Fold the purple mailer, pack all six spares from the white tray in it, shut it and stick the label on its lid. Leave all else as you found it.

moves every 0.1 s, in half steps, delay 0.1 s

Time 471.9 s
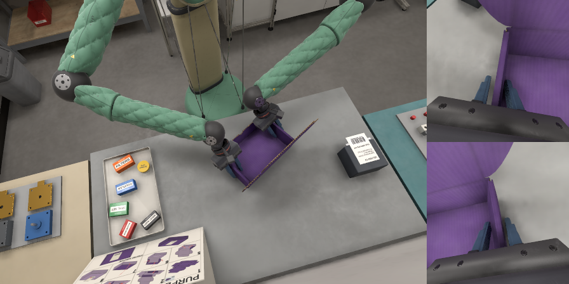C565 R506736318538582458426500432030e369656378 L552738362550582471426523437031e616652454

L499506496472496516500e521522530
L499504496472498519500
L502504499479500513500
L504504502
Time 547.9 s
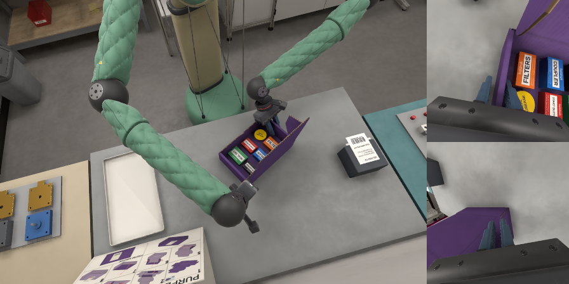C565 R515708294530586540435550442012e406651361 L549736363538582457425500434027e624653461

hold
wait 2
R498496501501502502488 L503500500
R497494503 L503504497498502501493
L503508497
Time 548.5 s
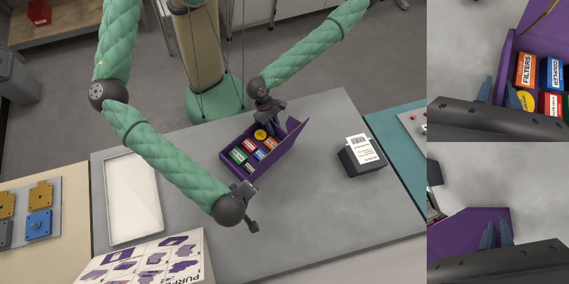C565 R514707294530586541435550443012e406651361 L549736363538582457425500434027e624653461

L501512502500500500482
R497496508499500498500
R489498515497502497500 L501512502
R479498521496504495500 L501514502
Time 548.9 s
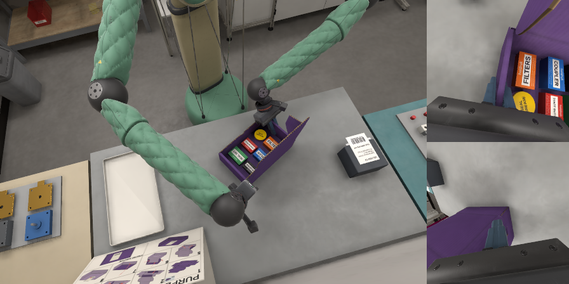C565 R514707295531586540435550443000e405651362 L549737363537582457424500434009e623654461

R472498529495506494500 L501518502499500498496
R471500533488510489500
R473498536481514485500
R481496535477516480500
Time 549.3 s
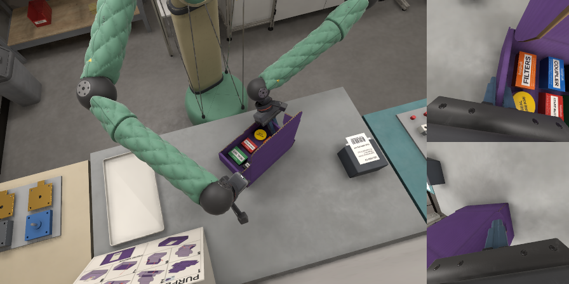C565 R509707300536587534434550443000e393652365 L549737363538582457425500434009e623654461

R489498539476518478500
R499498538477518477500e431506533 L504514505
R509496540476518478500 L505510503
R516494539473518484500
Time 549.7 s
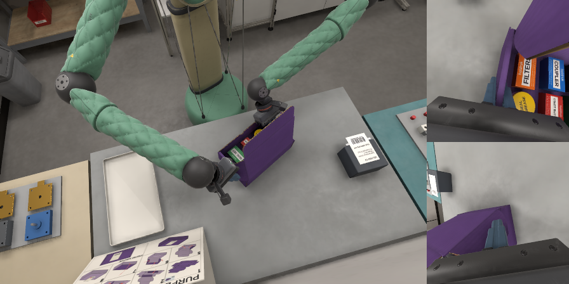C565 R505707307552584513434550443000e374653373 L549737362537582456424500435009e624654461

R523496538468516491500
R530496535463512497500
R536498532462510502500
R544498526464508505500
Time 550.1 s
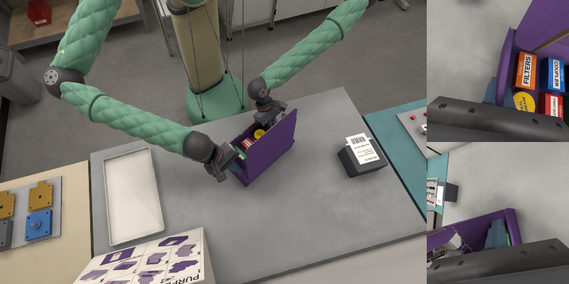C565 R509707313558581488431541440000e365652378 L549737362537582456424499435009e624654462

R551500519467506508500
R556500510470502508500
R555500500474502510500
R549498492479502510500
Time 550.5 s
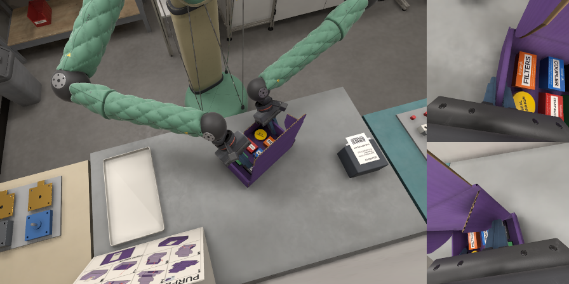C565 R518707316553577465426522436000e370656377 L549737363538582457425500434009e623654461

R542498487484500512500
R526496490
hold
R504496502498500501500
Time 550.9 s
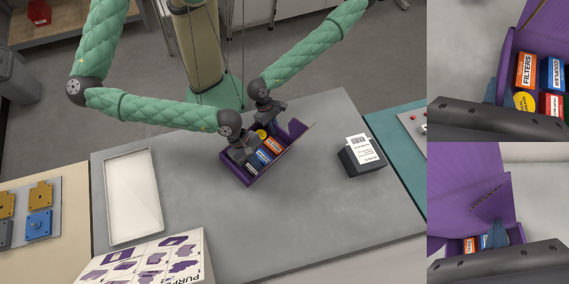C565 R526707313548577457425510435000e379660375 L549737363538582457425500434009e623654461

R500494506500500503500
R487482525501500507500
R471466546503500513540e488476495 L501510502
R461444568504496520540e484462490
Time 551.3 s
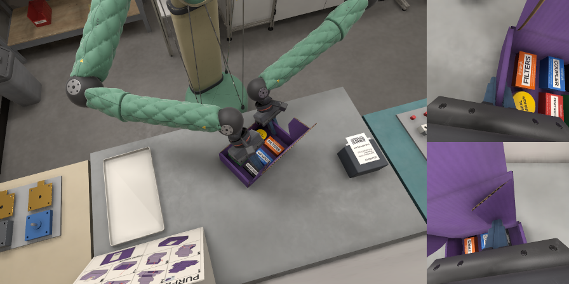C565 R525706315546578457425508435000e379659374 L549737363538582457425500434009e623654461

R459424575507492526540e488452484
R473406566509472535540
R488390550511452540540
R500384537514444544540
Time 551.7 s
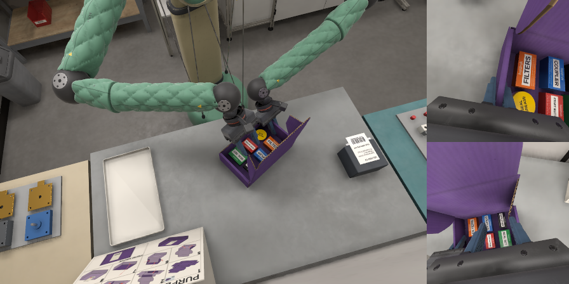C565 R518692328534587463430497428058e375649371 L549737363538582457425500434009e623654461

R508378527515440545532
R525390513513432542500
R543408497512422538500
R567444476509414532500
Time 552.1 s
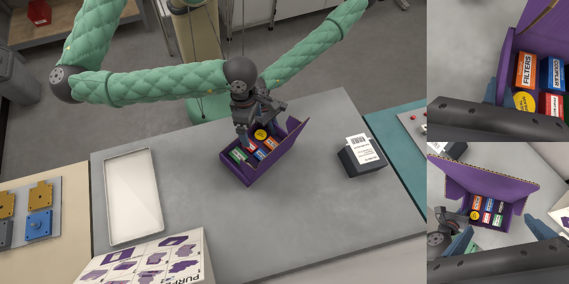C565 R519669333518597483469489405110e387637362 L549737363538582457425500434009e623654461

R588474458508408525500e632470462
R597490447507406518500
R592494447505412515500
R569496461502432511500
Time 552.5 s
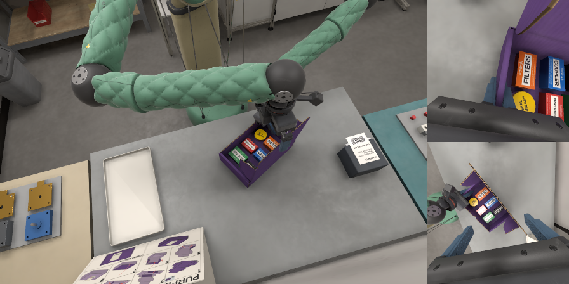C565 R535662325506600498534496406110e411629355 L549737363538582457425500434009e623654461

R549496474501454507500
R522496489500478503500
R506496498
hold
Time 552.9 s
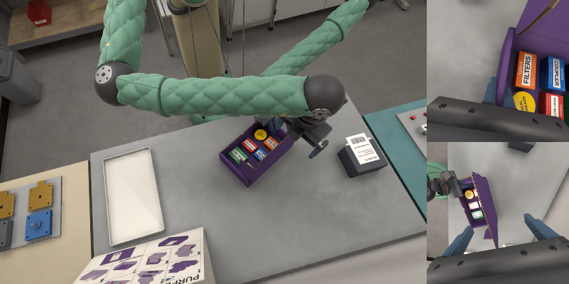C565 R546662319500600501565501424110e426627353 L549737363538582457425500434009e623654461

hold
R503498503500500500500
hold
hold
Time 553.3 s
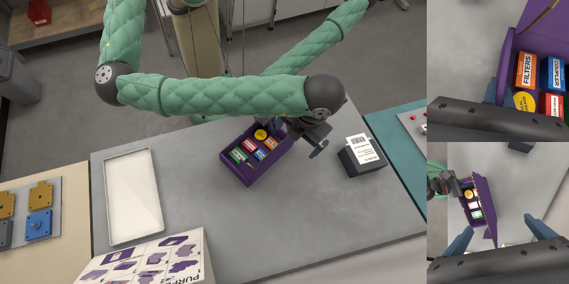C565 R546662318500600501566500425110e426627353 L549737363538582457425500434009e623654461

hold
R500522503
R501550502
R501572502498500501500
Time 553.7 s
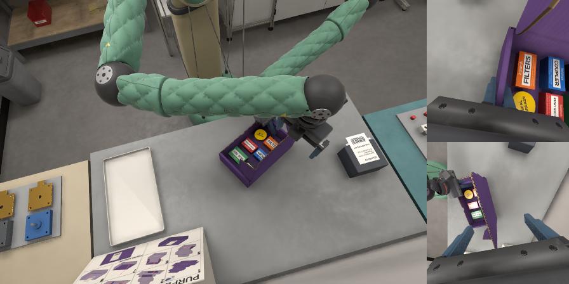C565 R546664318500600501566500425110e426628353 L549737363537582457425500434009e623654461

R503578500
R504584502e512536508
R503580503e512534508
R500554503
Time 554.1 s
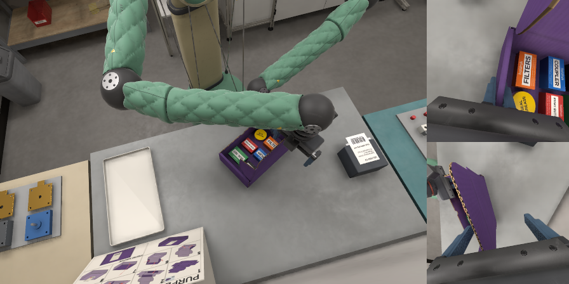C565 R547681318500600500566501425110e426635354 L549737363538582457425500434009e623654461

R497532505499500498500
R495512510
R491504514
R486506520
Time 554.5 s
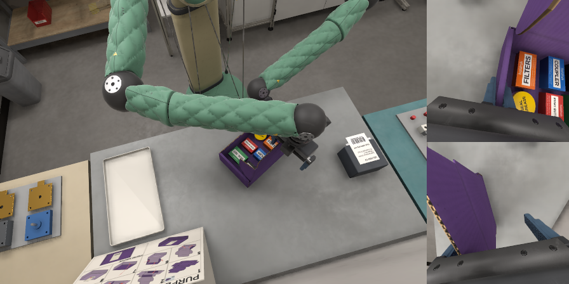C565 R546688319500600500566500425110e425638355 L549737363537582457425500434009e623654461

R483508523497500500500
R480512528
R477518531497500497500
R475524532
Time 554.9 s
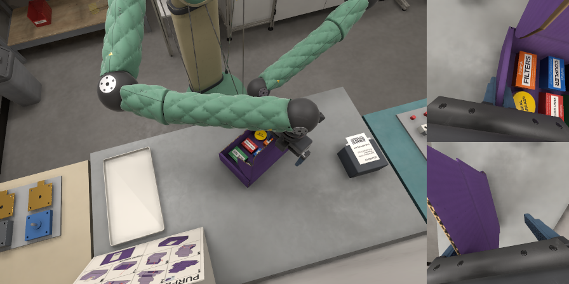C565 R543689323500600499566499425110e420639356 L549737363537582457425500434009e623654461

R475530532
R477536531497500500500
R480544528496500498500
R481554524
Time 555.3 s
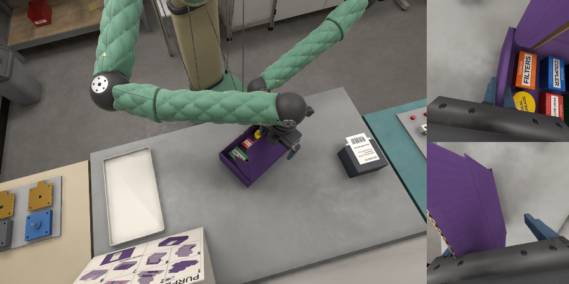C565 R537691329501600499565498424110e414641357 L549737363537582457425500434009e623654461

R486554520495500497500
R493542514491500492500e482514507
R500534506483500486500e478514508
R511522491469500474500
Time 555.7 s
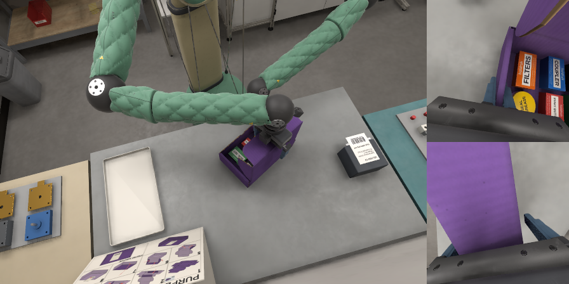C565 R535701332504600496565494425110e408644359 L549737363538582457425500434009e623654461

R520512480456500461500
R525502473449500457500
R523496475450500458500
R517494486468498472500
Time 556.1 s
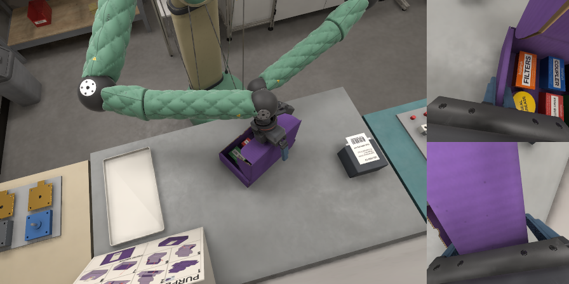C565 R538704328526592469560460431110e398648362 L549737363537582457425500434009e623654461

R507492496
R500470506504500505500
R491442514515500514500
R486412520523500520500
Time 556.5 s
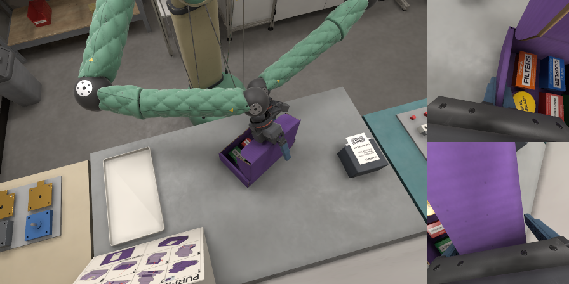C565 R539702327535584459555446437110e395650364 L549737363537582457425500434009e623654461

R484394522531500526480
R489390518537500534500
R495394512544500539460e586438465
R504424502543500540474
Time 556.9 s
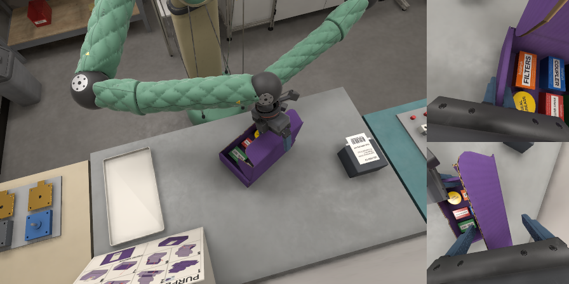C565 R536683330519596478563471428090e401639359 L549737363537582457425500434009e623654461

R510452494537500534500
R507474496524500522500
hold
R498494504
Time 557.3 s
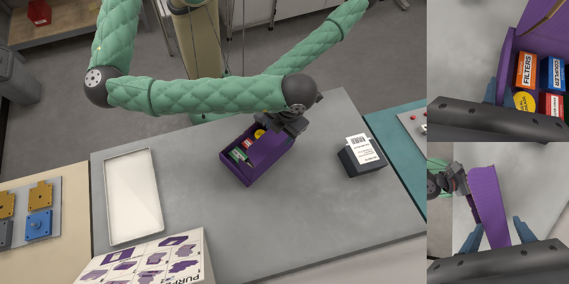C565 R537672329497600503566504425064e416631354 L549737363537582457425500434009e623654461

hold
hold
hold
hold
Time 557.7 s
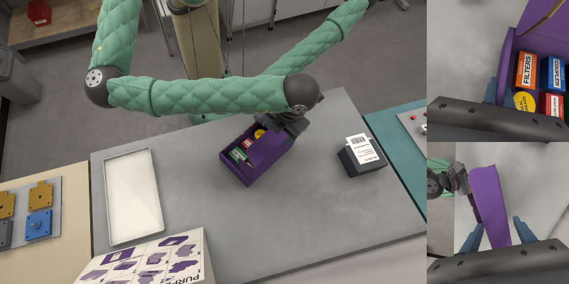C565 R537672329497600504566505425064e416631354 L549737363537582457425500434009e623654461

hold
hold
R503514500508500506494
R504530499513500512500
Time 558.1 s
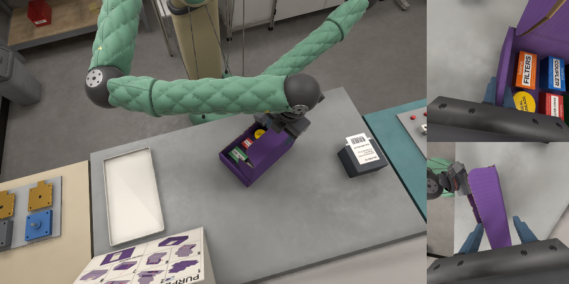C565 R537672329496600504566505425064e416631354 L549737363537582457425500434009e623654461

R500532506503500503507
R491522514487500488512
R480520523480500483500
R475524527481500485500 L500508500499500498518
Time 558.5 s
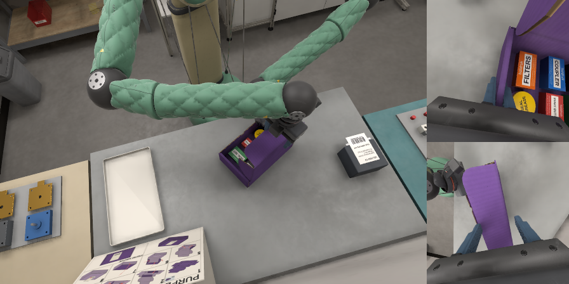C565 R536678330497600503566504425071e416634355 L549737363537582457425500434009e623654461

R477532528487500488500
R481538527491500492495
R483544526492500494500 L503502503
R484544524492500494486 L501492504496500498500
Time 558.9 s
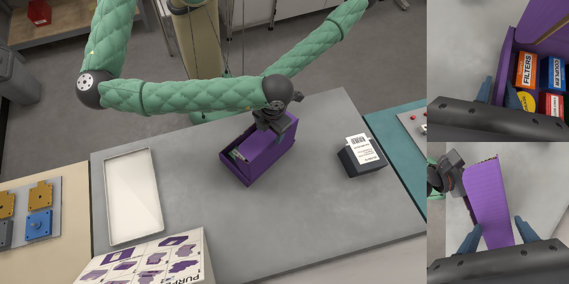C565 R532685335505600494565492425067e405638357 L549737363537583458425500434027e623654461

R484544522492500494500e477518510 L493474514e499492496
R488542516493500495485 L478452527e502482493
R491536514500500500500 L466424543e506472492
R492536512507500505493 L467410553e513468497
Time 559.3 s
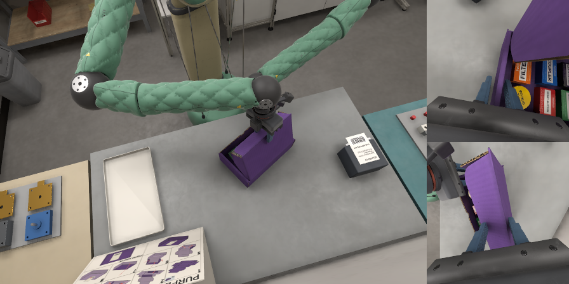C565 R529693339509599489565486425044e399641360 L546731366537582456425499434027e624652461

R495528510501500502500 L505416564504500502500e535468522
R495522510492500494500 L550436570507500505500e562466553
R492518515484500488500 L584450575508500506500e578466578
R489520518481500485500 L596456573507502505497e578464586
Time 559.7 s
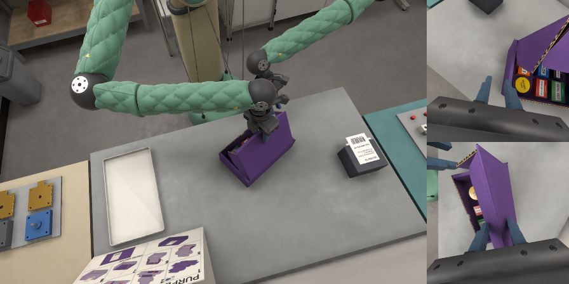C565 R527698340511599487565483426039e397643361 L550716379535584458424500435027e632645466

R483524520477500480500 L594466551508512493500e563456570
R481532521475500477500 L586478523506524479500e541450541
R477540523468500472500 L580490494507536465500e525442513
R479544521465500469500 L573496477504544456500e511446498
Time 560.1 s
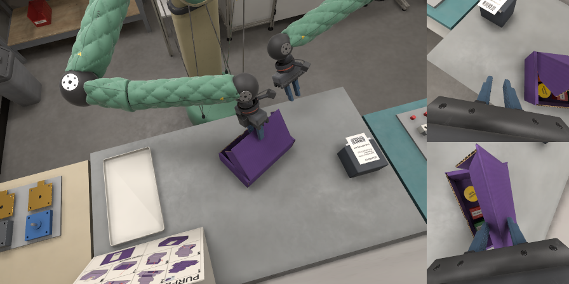C565 R524703344525592470560461430040e386645365 L569710387538582458417509444024e646635481

R483546520465500469500 L570498468505548454500e508446493
R488544516468500472500 L572500470505548454500e506448495
R491542514471500475500 L572498470503548452500e506452498
R494538511473500475500 L570498471503548452500e506450498
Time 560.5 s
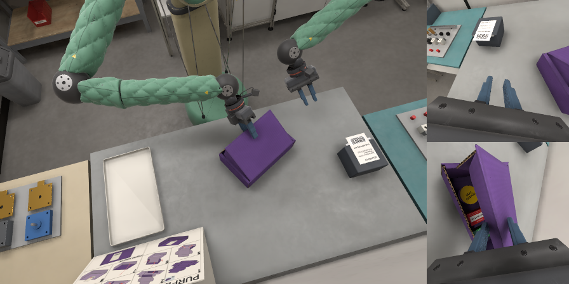C565 R521713348543575450549434443040e373652373 L583710380547570445412540476024e649623481

R497532508477500480500 L566496469505548454500e504454499
R497526508483500486500 L563498469503548455500e503460500
R497510508501500502500 L562498470503548455500e510480515
R497502508520500517508 L564500470503550452500e515500527
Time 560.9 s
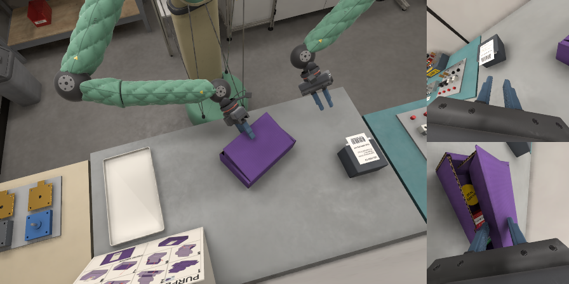C565 R520719349551562440541421453040e368659380 L597710373546555430427568506024e651612482

R495494507532500528500 L563500472503548452500e520520538
R492496509537500534516 L563496469502548453500e522524547
R488500516539500535500 L560500472505550454500e522536553
R487500519537500534504 L557498471503548455500e517518541
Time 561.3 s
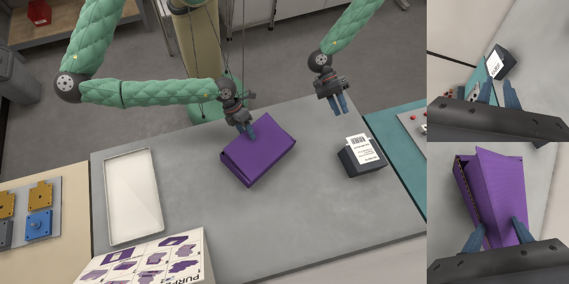C565 R518719351537582457554443438058e372654375 L610710366536543417461587528024e655614490

R486506520535500531500 L545500479501540465500e511516528
R486508515532500528500 L528498486500526476500e506522519
R488510513528500526500 L515498495501514489500e503522513
R492508512524500522500 Le498516501
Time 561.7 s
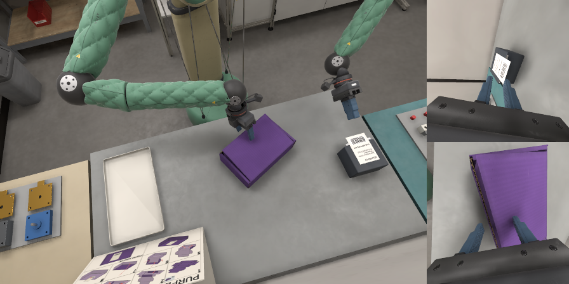C565 R516721354519596478563471428063e379650370 L618711361523538410490593536024e659616499

R494512508520500517500
R497510505516500515500
R498510504512500511500
R500510503508500509500
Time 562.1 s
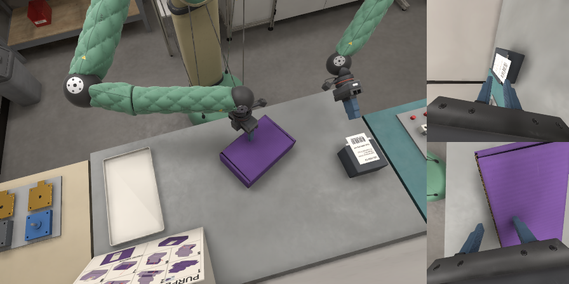C565 R515723355507599492565489425062e385650367 L619711361523537410490593536024e659617500

R498508501504500505500 L500498503
hold
R500498503
hold
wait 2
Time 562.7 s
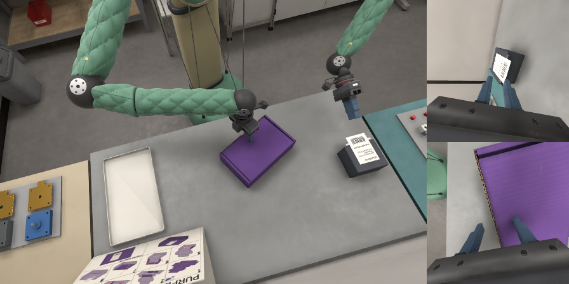C565 R515725355505600494565493425062e387651367 L619711361523537410490593536024e659618500

hold
hold
hold
L498498501
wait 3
R500472503 L504522489488500495500
R499446498502500499460 L508546472477500491500e477592480
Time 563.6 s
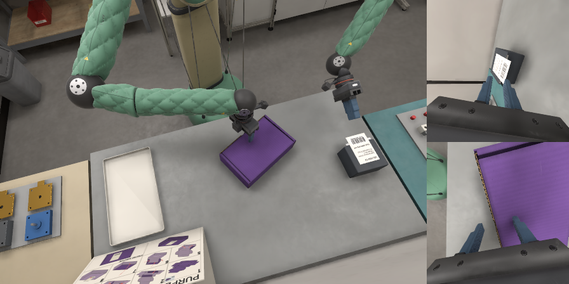C565 R515725355505600494565493425062e387651367 L618711361523537410490593536024e659618500

R495434470506500495460 L511558464474500491500e468602469
R489440435512500492460 L513542460476498494500e466584464
R482460407516500488460 L508526461483498496500e470558465
R481478392521498484475 L508514464e474534464
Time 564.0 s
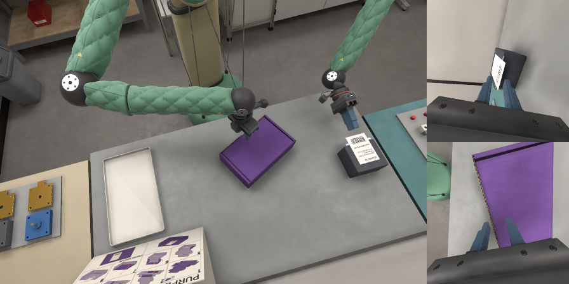C565 R514713349508600498565494425024e384645366 L621721353524521405495598521024e655634497

R478488384522498483500 L508502467496500498500
R481490389520500483500 L509500474497500500476
R484490402517500486500 L505500485
R486490417514500488500
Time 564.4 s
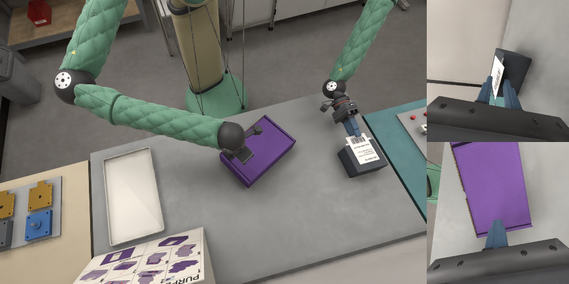C565 R509711325519597514566498425000e382644366 L622723346525517405496599517024e652638492

R491492444509500492500
R494494466506500495500 L501498504
R500496484503500497500 L498484507504500502500
L498462510507500502500
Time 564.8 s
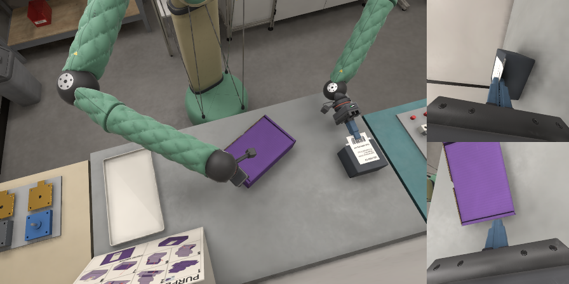C565 R507710311525594522566500425000e385645366 L623722345525516405496599516000e651639492

L494442518507500502500e513456502
L493436525507500502500e514450504
L473434536510500502500e513446502
L452436542511496504500e509448498
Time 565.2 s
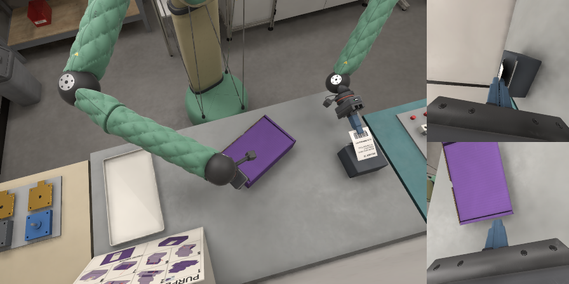C565 R507710310526594522566500425000e385645366 L622713348525521405495598520000e655630494

L423458524508492503500e488474465
L402482503507488502500e468498433
L390498489505486503500e454514413
L392500488505484503500
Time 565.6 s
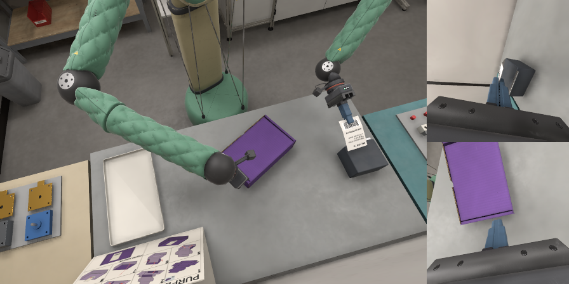C565 R507709311526594522566500424000e385645366 L607704353529527408492596526000e654622490

L391500491505484503500
L390496492504484502500e439530415
L391494491504486502500e432530413
L390498489504486502500e429532416
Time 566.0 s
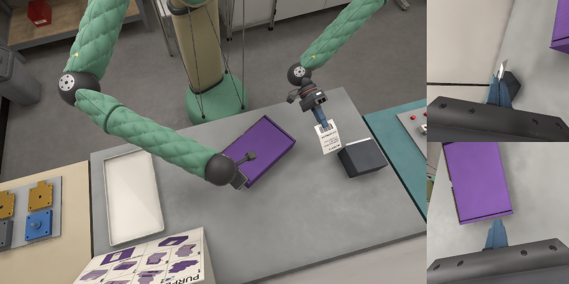C565 R507710310526594522566500425000e385645366 L585705350538532413487595529000e644627475

L390500489504486505500e425538420
L393498490504486505500e420534421
L394496491504484502500e416534425
R501496504 L391498491504484502500e410538427
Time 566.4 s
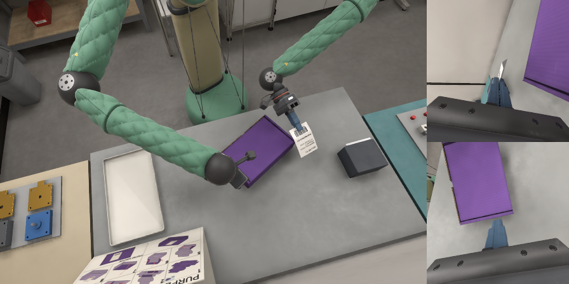C565 R507710310526594522566500425000e385645366 L562705347546535418482594530000e630632459

L394498491504486502500e410536433
L394498491505486503500e405540437
L394496491504486502500e403536441
L400496492504486502500e404534448
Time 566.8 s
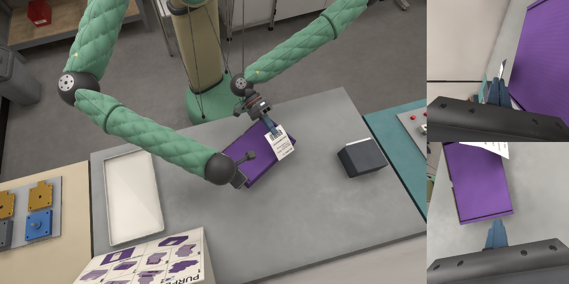C565 R507710310526594522566500425000e385645366 L539705345554539425477592531000e612639445

L417498496503490503500e416530459
L444496496501492502500
L465496499
L474498501501498502500
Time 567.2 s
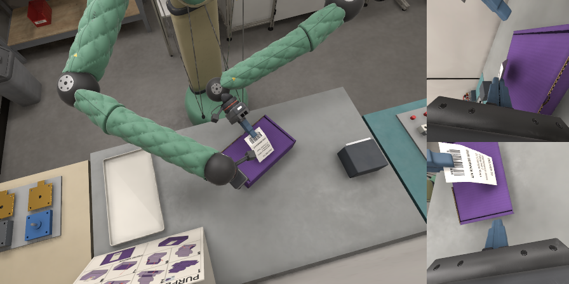C565 R507710310526594522566500425000e385644365 L522705343559541431473591531000e596644437

hold
L497496503
hold
hold
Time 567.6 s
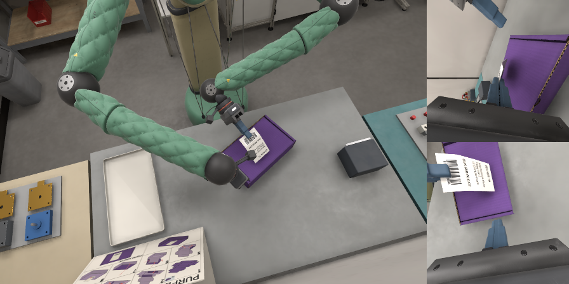C565 R507710311526594522566500425000e385645365 L518705343560542432472591532000e593645436

hold
hold
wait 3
R503496503
L503496503
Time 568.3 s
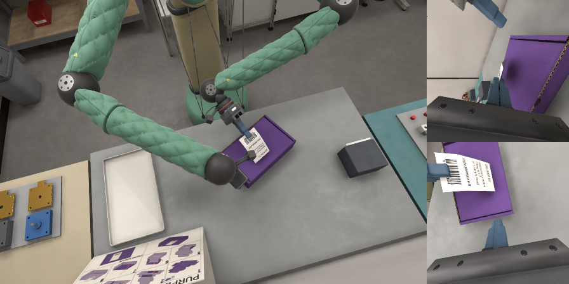C565 R507710310526594522566500425000e385645365 L518705343560542432473591532000e593645436

hold
hold
hold
L500512503
L501526504
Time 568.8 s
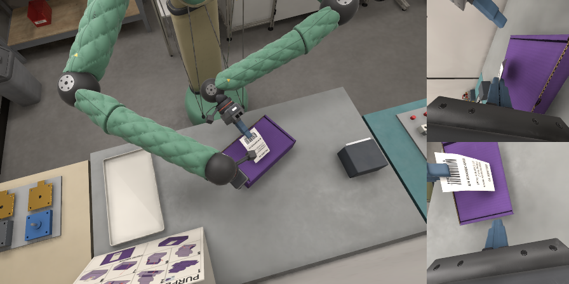C565 R507710310526594522566500425000e385645365 L519705343560542432472591532000e594645436

L500538506
L498538507e482526500
L497536508e480522499
R502496506 L497526508e483518499
